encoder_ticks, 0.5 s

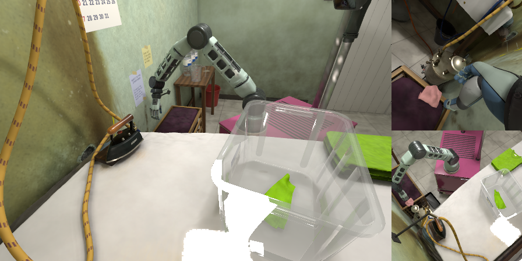R joints 47 38 -4 101 37 51 -123, 703 -490 673, -13 -15 -98, 67 72 -20, 50, tips 12 8 104, 18 70 105, 3 71 105, -10 71 102, -23 73 92. Camera 1065 638 1327, -41 -72 -57, -86 52 -3
2580,2481,2004,3192,2468,2628,647,50,12,8,104,18,70,105,3,71,105,-10,71,102,-23,73,92

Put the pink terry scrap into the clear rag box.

2606,2535,2015,3140,2478,2637,624,50,12,8,104,17,70,105,3,71,105,-10,72,102,-23,73,91
